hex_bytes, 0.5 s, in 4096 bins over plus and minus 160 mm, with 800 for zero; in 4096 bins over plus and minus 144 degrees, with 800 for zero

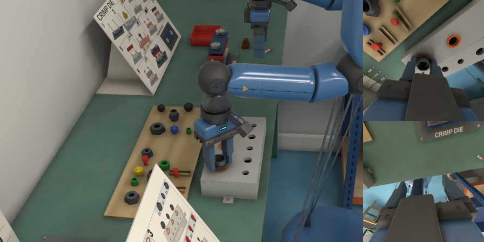R 174 727 1461, 0 100 0, 21 0 98, 94. L 21 796 1013, 0 100 0, 86 0 51, 38. Base. Camera 857, -5 55 83, 100 8 0

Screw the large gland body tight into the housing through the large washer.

80080080080080080000080A7F98037FC7FFB80B21800800800
